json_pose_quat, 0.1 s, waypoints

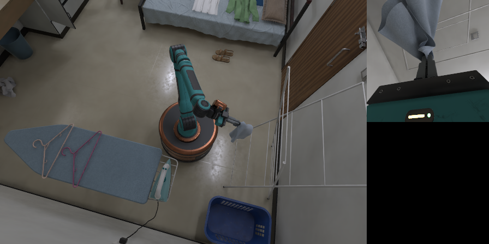R 230 309 1197, 2 97 -25, -100 4 7, 2. Camera 750 101 2223, -39 -8 -92, -25 97 2
{"arm": {"position": [0.230, 0.309, 1.197], "rotation": [0.420, -0.532, 0.586, 0.444], "gripper": 0.002}}

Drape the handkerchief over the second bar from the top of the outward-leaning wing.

{"arm": {"position": [0.194, 0.351, 1.185], "rotation": [0.422, -0.557, 0.541, 0.468], "gripper": 0.000}}
